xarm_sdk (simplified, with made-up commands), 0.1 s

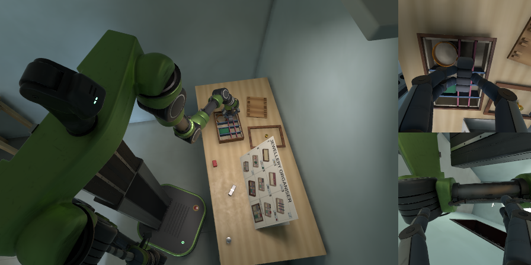R 66 -217 1422, -76 9 64, -63 8 -77, 126, tips 0 -75 146, 12 74 147, -12 74 147. L 217 668 890, 1 -1 -100, 89 46 0, 23, tips 0 19 145, 12 -21 147, -12 -21 146. Base. Camera 374 -135 2184, -21 42 -88, 93 36 -4
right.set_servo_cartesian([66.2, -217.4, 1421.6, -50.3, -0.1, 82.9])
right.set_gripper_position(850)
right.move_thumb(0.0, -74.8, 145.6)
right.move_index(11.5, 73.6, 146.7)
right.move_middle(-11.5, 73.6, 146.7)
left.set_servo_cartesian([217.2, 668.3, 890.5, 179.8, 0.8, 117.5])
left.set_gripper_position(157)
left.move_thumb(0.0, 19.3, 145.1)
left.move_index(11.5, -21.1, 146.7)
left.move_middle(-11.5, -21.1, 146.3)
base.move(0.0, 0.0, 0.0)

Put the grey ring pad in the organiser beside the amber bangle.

right.set_servo_cartesian([66.1, -217.4, 1421.6, -50.2, -0.3, 82.9])
left.set_servo_cartesian([206.8, 691.6, 880.7, 179.7, 0.4, 119.6])
left.set_gripper_position(59)
left.move_thumb(0.0, 10.5, 142.2)
left.move_index(11.5, -12.9, 144.6)
left.move_middle(-11.5, -13.5, 143.9)
base.move(0.2, 0.1, 0.0)
